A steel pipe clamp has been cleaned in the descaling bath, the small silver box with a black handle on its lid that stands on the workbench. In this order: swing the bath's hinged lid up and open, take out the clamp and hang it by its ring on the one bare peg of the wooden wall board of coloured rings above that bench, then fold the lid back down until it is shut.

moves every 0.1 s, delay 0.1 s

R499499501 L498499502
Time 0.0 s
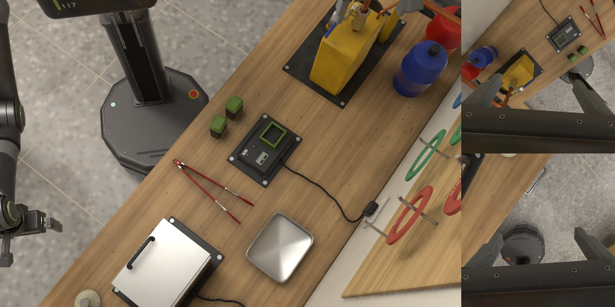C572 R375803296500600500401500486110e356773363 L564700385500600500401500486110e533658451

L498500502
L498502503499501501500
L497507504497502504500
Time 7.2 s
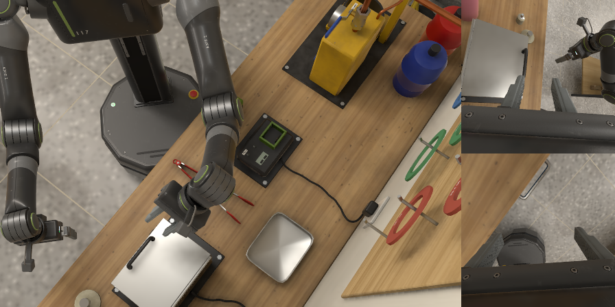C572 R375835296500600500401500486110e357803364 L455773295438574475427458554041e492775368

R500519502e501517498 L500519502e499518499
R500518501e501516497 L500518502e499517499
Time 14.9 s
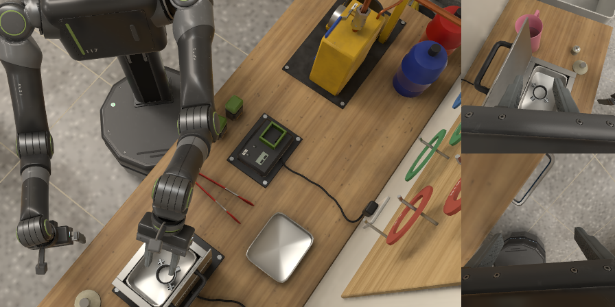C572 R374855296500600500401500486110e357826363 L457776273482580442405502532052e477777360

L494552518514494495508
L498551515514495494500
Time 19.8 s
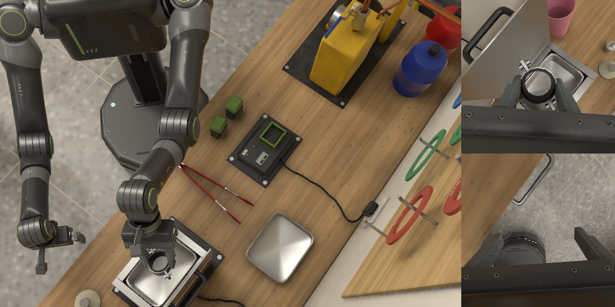C572 R374855296500600500401500486110e357826363 L458783275515582444402518500049e465784361

L523457509485492495500
L525457511485491495500
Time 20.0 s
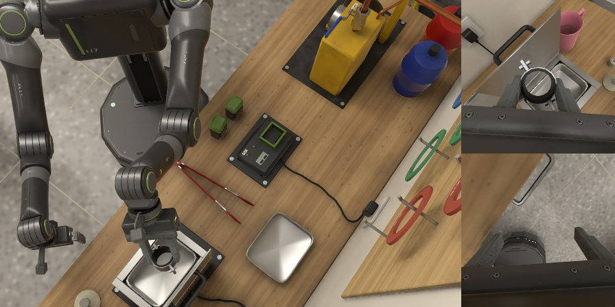C572 R374855296500600500401500486110e357826363 L462773276521574436403521492049e465784361

L527458512485491495500
L527459512485491494500
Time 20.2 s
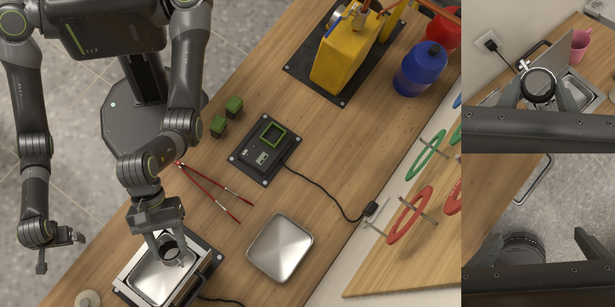C572 R374855296500600500401500486110e357826363 L467764278529565430404524483049e467784361

L528460513485492494500
L530461514485492495500
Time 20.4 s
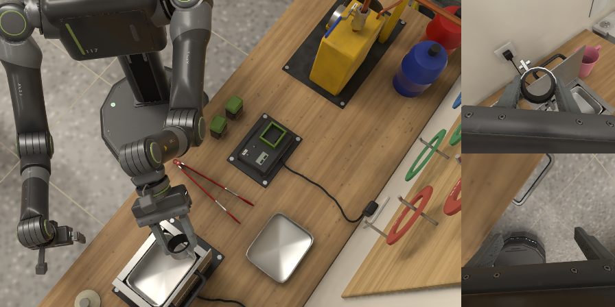C572 R375855296500600500401500486110e357826363 L473755281536556425407525474049e468784361

L532462515485491495500
L532462515485491494500
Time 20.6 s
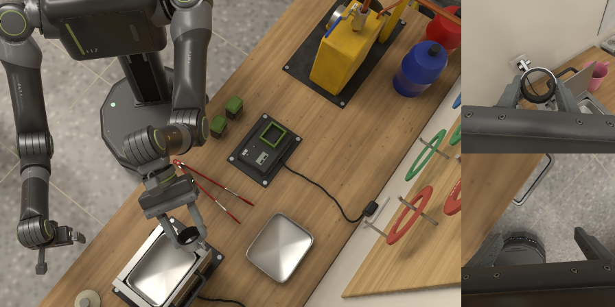C572 R374855296500600500401500486110e357826363 L479746284543545422410525466049e471784361

L532462516485492494500
L533463516484492495500
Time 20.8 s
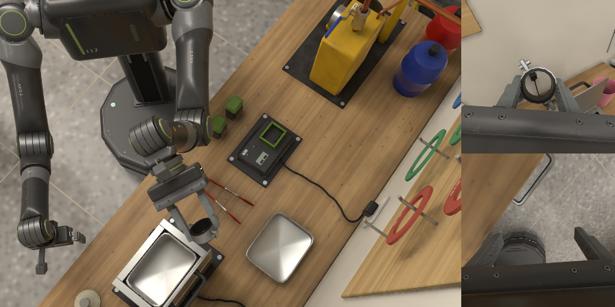C572 R375855296500600500401500486110e357826363 L486738287550534420413525457049e474783361

L534464516484491495500
L535464517485491494500
